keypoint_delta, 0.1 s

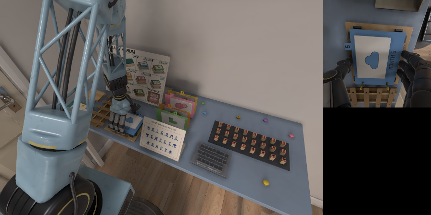R -223 709 574, -2 100 -3, -42 -3 -91, 128, tips 0 -79 176, 30 73 178, 0 72 178, -30 72 178. Base. Camera 1540, -3 73 68, 100 4 0

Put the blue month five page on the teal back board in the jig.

R500499500502501504498500496t500499500i500501500m500500500r500501500 B500500500
